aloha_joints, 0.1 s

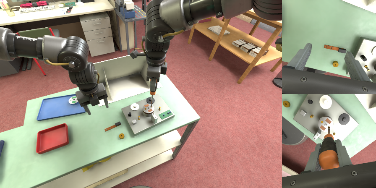R joints 120 -3 -129 88 -51 31 -81, 545 -36 229, 0 -1 -100, 99 -14 0, 29. L joints 102 29 -114 112 -69 3 20, 482 212 133, 0 0 -100, 49 -87 0, 72. Torso joints 717. Base. Camera 127 3 650, 66 2 -75, 3 -100 0
[1.777, 0.512, -1.997, 1.948, -1.201, 0.053, 0.346, 0.66, 2.095, -0.051, -2.249, 1.534, -0.886, 0.545, -1.410, 0.26, 0.717, 0.000, 0.000, 0.000]

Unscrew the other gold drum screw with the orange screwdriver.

[1.776, 0.513, -1.998, 1.945, -1.200, 0.054, 0.344, 0.66, 2.094, -0.048, -2.255, 1.538, -0.868, 0.541, -1.902, 0.00, 0.717, 0.000, 0.000, 0.000]
